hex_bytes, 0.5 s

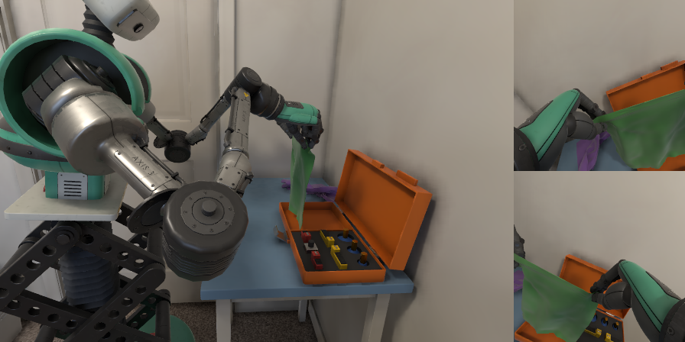R 128 146 682, 32 87 37, 93 -37 8, 0, tips 14 38 126, 25 49 126, 7 51 127, -10 43 56, -22 41 51. L 118 160 880, 40 88 -26, -92 38 -14, 0, tips 14 -38 126, 25 -49 125, 6 -52 127, -10 -43 56, -22 -42 51. Base. Camera 1175, 1 31 95, 100 -3 0

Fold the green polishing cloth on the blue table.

800800800800800800FFF800800800800800800800800800800800800800800800800800800800800800FFF800800800800800800800800800800800800800800800800800800
